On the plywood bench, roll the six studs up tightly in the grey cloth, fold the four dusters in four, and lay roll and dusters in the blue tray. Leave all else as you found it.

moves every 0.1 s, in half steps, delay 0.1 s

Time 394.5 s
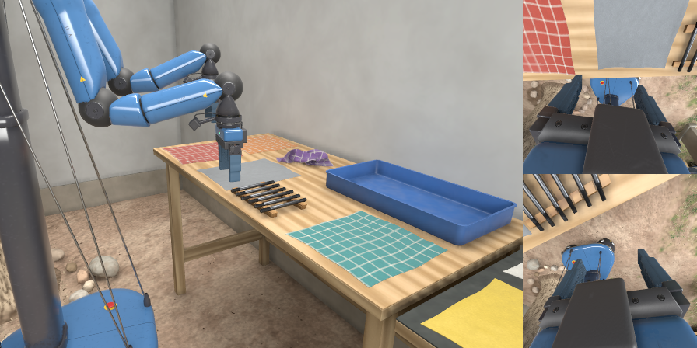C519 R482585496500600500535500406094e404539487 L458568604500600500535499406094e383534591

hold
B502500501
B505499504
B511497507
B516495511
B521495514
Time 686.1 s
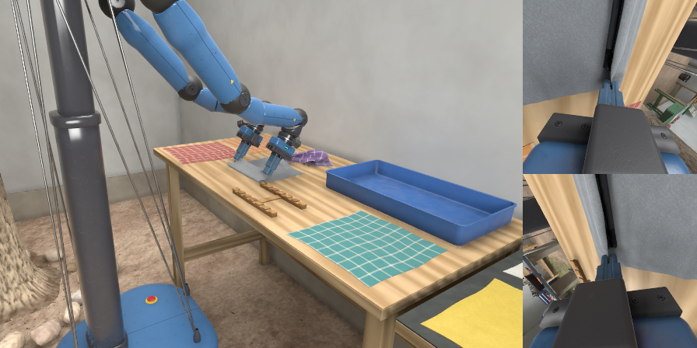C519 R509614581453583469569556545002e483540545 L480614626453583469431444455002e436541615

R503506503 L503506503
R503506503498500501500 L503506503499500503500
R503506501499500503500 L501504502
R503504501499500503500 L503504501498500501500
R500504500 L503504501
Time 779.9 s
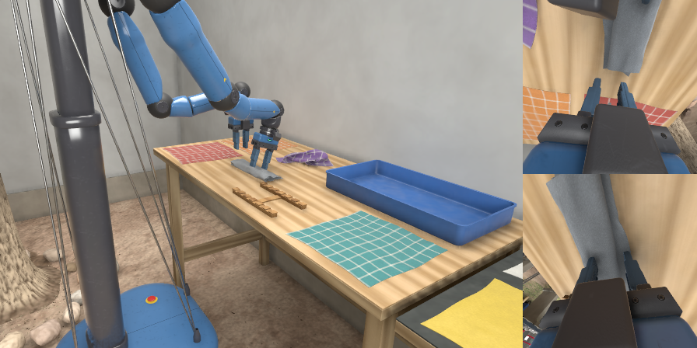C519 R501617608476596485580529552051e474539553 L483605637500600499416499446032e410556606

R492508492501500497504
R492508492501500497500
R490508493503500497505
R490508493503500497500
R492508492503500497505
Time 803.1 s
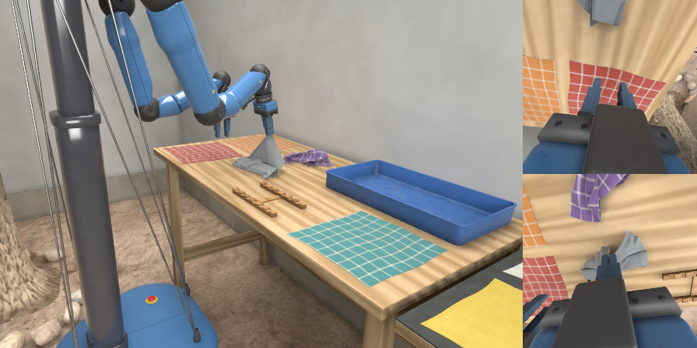C519 R512584617519597513555501417002e464549543 L463594645500600499416500446032e398559604

R491488495
R493488494502500499500
R494492496
R497494497
R497494499
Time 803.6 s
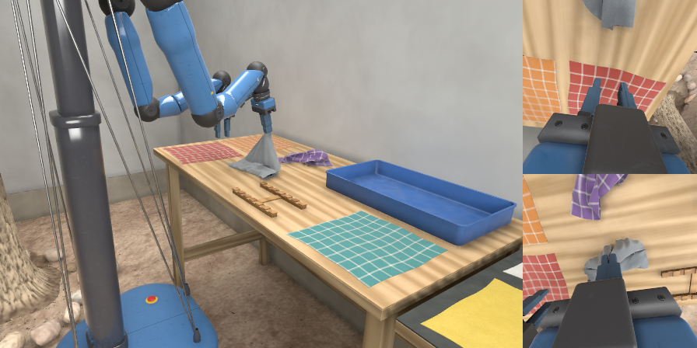C519 R510582616520597514555501417002e462550541 L463595645500600499416499446032e399559604

hold
hold
hold
hold
hold
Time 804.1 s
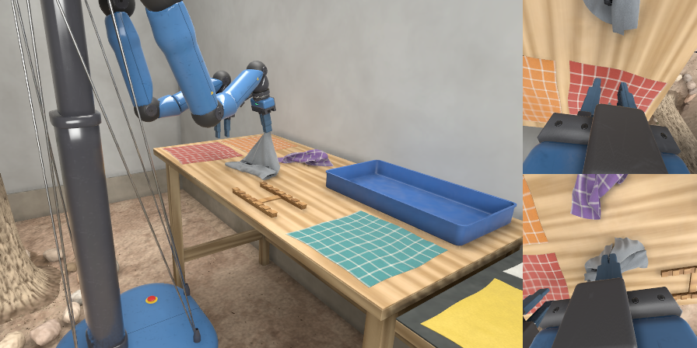C519 R510581616520597514555501417002e462550541 L463595645500600499416499446032e399559604

hold
hold
hold
hold
R500500500
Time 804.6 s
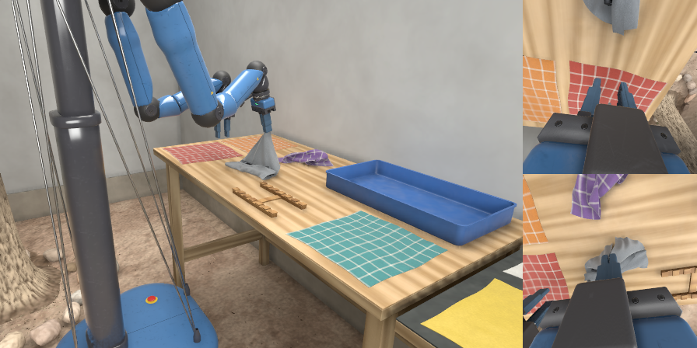C519 R510581616520597514555501417002e462550541 L463595645500600499416499446032e399559604

R503502503
R508502508499498498500
R509504511
R511508515501498497500
R514512516
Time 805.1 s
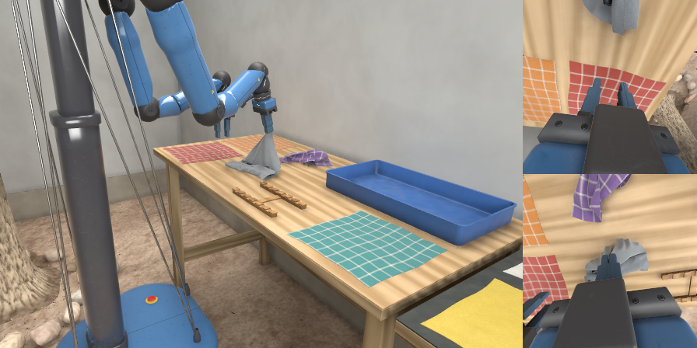C519 R512583618521597514556500417002e463549543 L463595645500600499416499446032e399559604

R514512518501496497500
R515512520
R515514520501496497500
R515516520
R515516520501496497500
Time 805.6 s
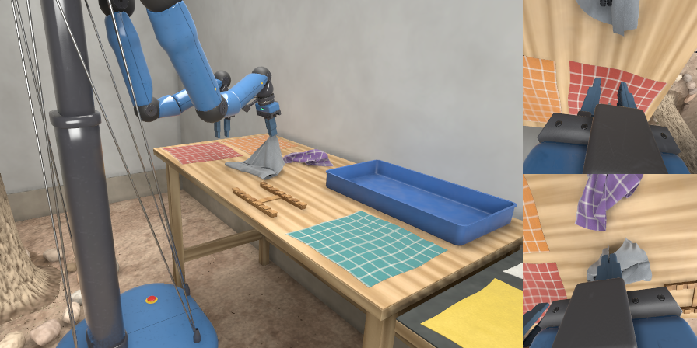C519 R516587623522596515559499419002e465547546 L463595645500600499416499446032e399559604

R514514518
R513516514499496498500
R511516515
R511516515502496499500
R510518513501496497500
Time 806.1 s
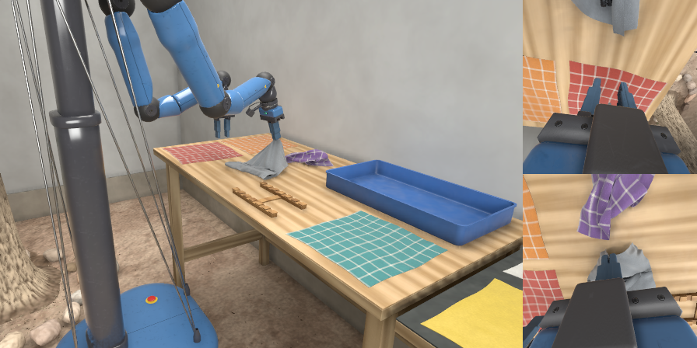C519 R520592628523596516561498421002e467544549 L463595645500600499416499446032e399559604

R510518513499496498500
R508520514499496498500
R507522512501496497500
R507520512501496497500
R507520512500496500500
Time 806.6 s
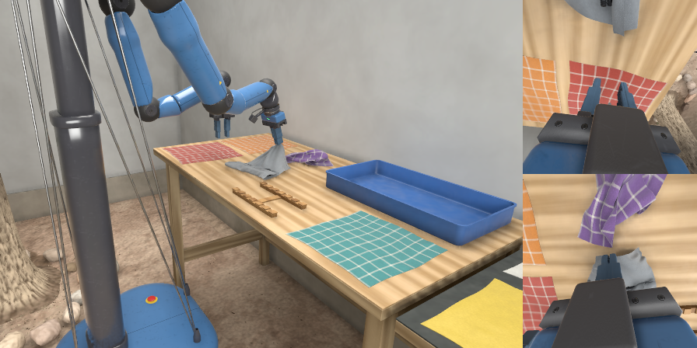C519 R523598632524596517564497423002e469542552 L463595645500600499416499446032e399559604

R507520512500496500500
R507520510499496498500
R506518508
R503520507500496500500
R503518507
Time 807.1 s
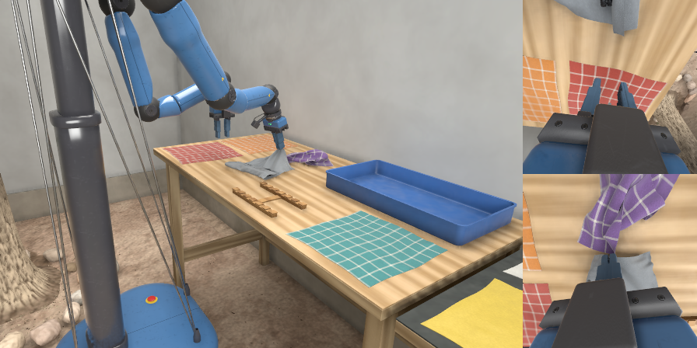C519 R524603634524596516566496425002e471539555 L463595645500600499416499446032e399559604

R502516505499498498500
R502518505499498498500
R502520505500496500500
R502518505500496500500
R502516505
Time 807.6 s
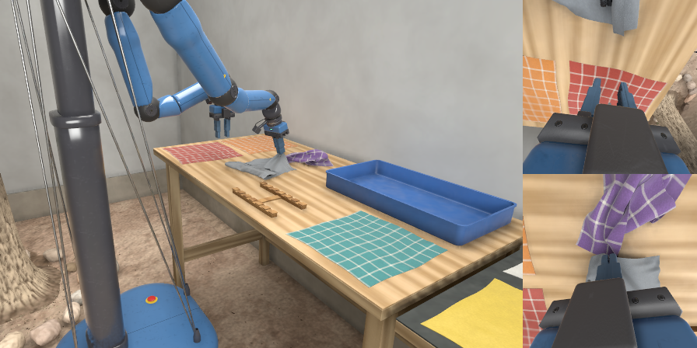C519 R525609636524596517569495427002e472536558 L463595645500600499416499446032e399559604

R502516505499498498500
R502516504
R500514504500498500500
R499512503500496500500
R501508502
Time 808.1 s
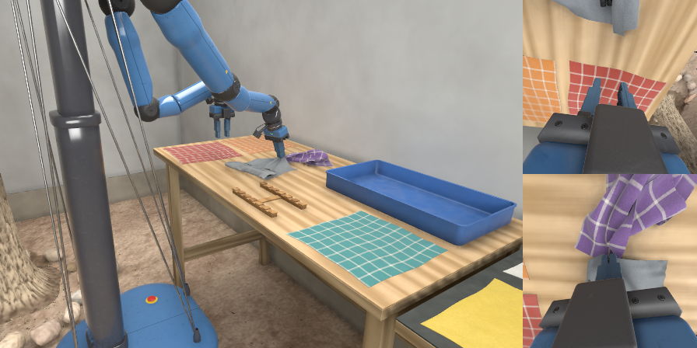C519 R526613637524596517570494429002e474533561 L463595645500600499416499446032e399559604

R501506502
R501504502
hold
hold
hold
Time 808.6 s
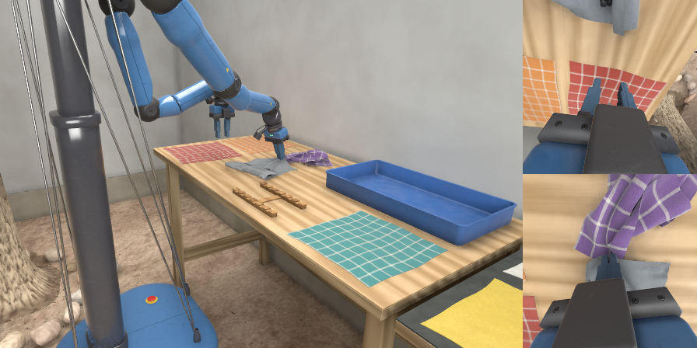C519 R526615638524596517570494429002e475531562 L463595645500600499416499446032e399559604

hold
hold
R500500500500500500510
R500500500500500500507
hold
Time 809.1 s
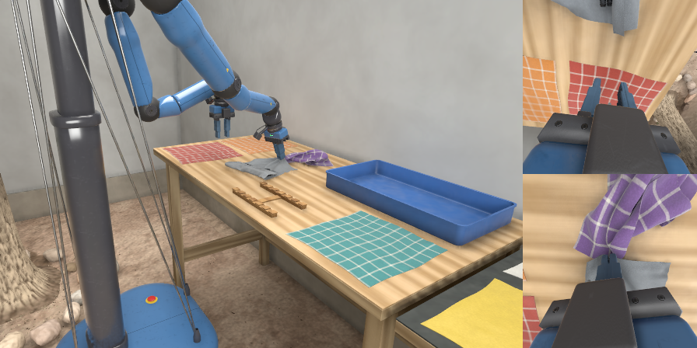C519 R526615638524596517570494429002e475531562 L463595645500600499416499446032e399559604

hold
R500498500500500500513
hold
hold
hold
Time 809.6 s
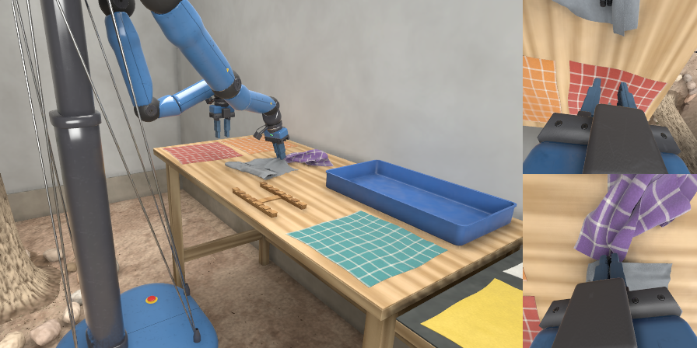C519 R526615638524596517570494429010e475531563 L463595645500600499416499446032e399559604

R500500500500500500511
hold
R500498500500500500504
hold
hold
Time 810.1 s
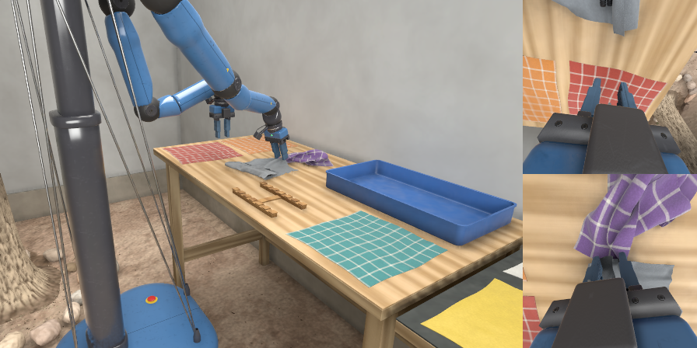C519 R526615638524596517570494429032e475531563 L463595645500600499416499446032e399559604

hold
R500496500
R500490500
R499488498
R498486496
R498482496
R498476495499500503500
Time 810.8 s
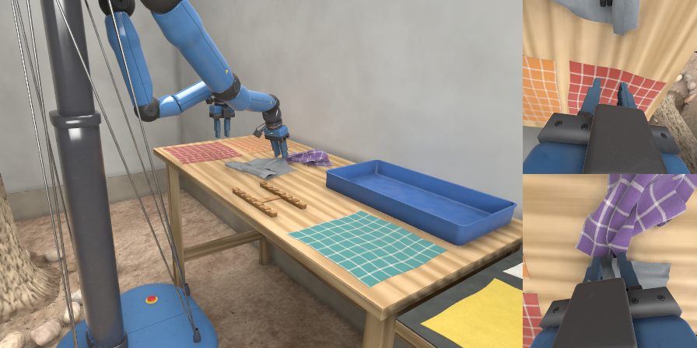C519 R526612638524596517570494429032e474533561 L463595645500600499416499446032e399559604

R498472490497500503500
R496468486496500506500
R495464483496500506500
R494460481494500507500
R493460479494500507500
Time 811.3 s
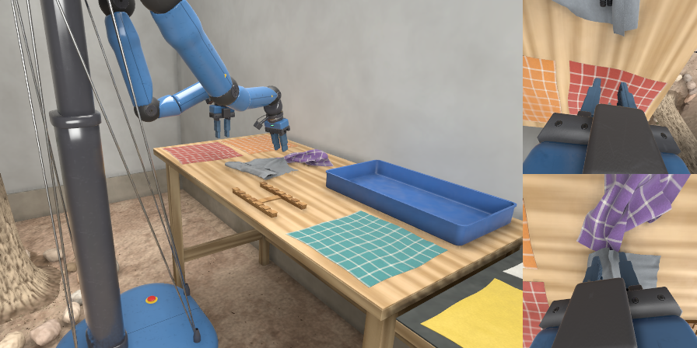C519 R525604635521597515571495429032e473536558 L463595645500600499416499446032e399559604

R494458481495500509500
R493458479493500510500
R495458478493500510500
R495462478495500509500
R495464478494500507500
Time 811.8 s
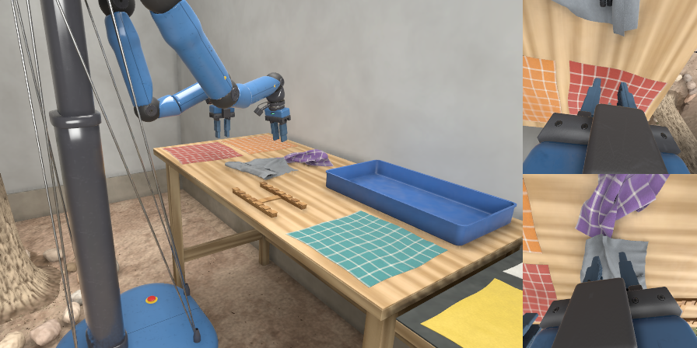C519 R523592629513599509571497430032e474538555 L463595645500600499416499446032e399559604

R494466481494500507500
R495470485494500507500
R496474486496500506500
R496482491
R498494496
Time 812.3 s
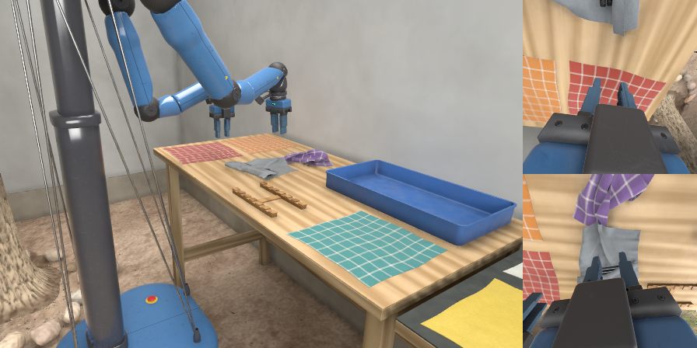C519 R522583624507600505571499430032e475538555 L463595645500600499416499446032e399559604

R499500498498500501500
R500500500
hold
hold
R497502499
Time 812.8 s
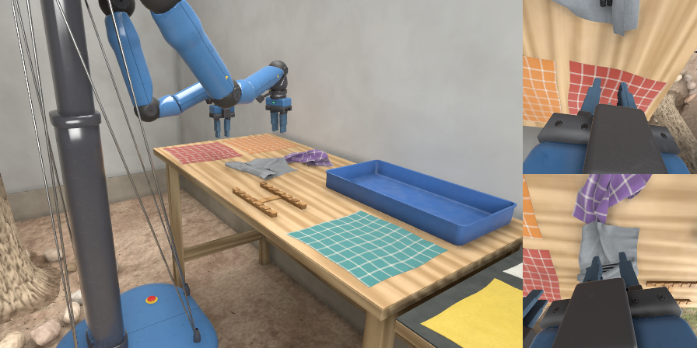C519 R522583623506600504571499430032e475537555 L463595645500600499416499446032e399559604

R492504497
R486508493
R483510492
R482514493499500503500
R476516491
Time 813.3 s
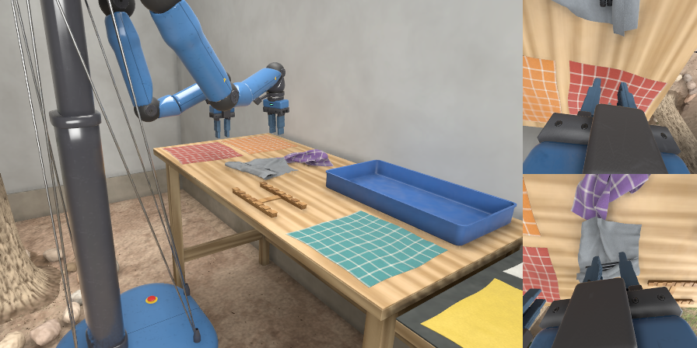C519 R519585622506600504571499430032e473539553 L463595645500600499416499446032e399559604

R474518490
R473518488498500501500
R472520486
R470520487499500503500
R468522488
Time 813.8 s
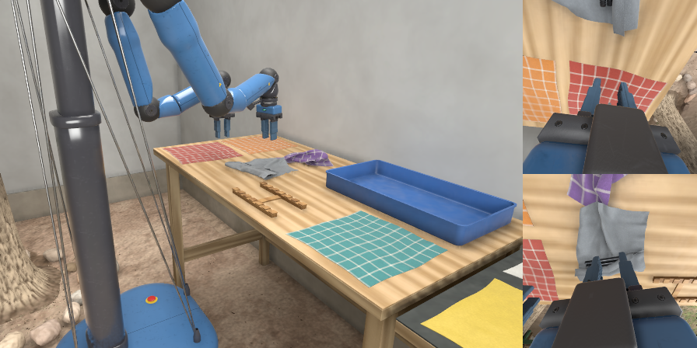C519 R511590619504600503571499430032e469543550 L463595645500600499416499446032e399559604

R468522488
R468524486498500501500
R468522486
R468522486499500503500
R468522486
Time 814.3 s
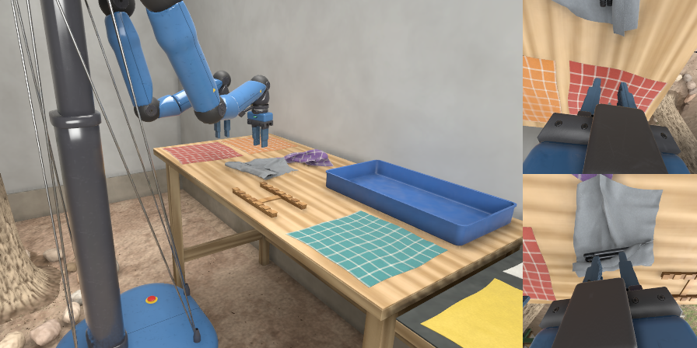C519 R502597615503600502571499430032e464548545 L463595645500600499416499446032e399559604

R468522488499502503500
R470522487
R474518490498500501500
R474518490
R476516491499500503500
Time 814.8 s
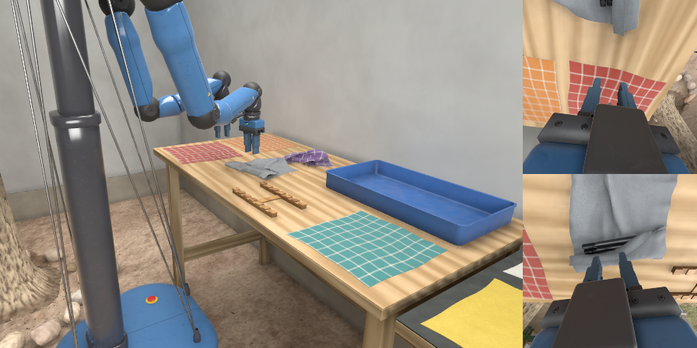C519 R495602612501600501571500429032e459551540 L463595645500600499416499446032e399559604

R481514491
R483512492
R487508495
R490504498498500501500
R495502498
